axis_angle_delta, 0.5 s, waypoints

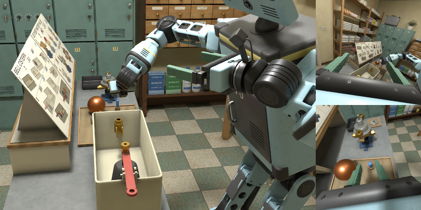R 421 -559 111, 5 -74 -67, -100 -6 -1, 38. L 398 228 534, 51 -86 -7, -86 -51 4, 110. Base. Camera 685 921 798, -27 -86 -44, -96 28 3

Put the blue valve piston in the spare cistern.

right position: 0.1 -2.4 -3.4; rotation: -0.73 0.69 -0.01 0.4
left position: 0.0 0.0 0.0
base: 0.0 0.0 0.0
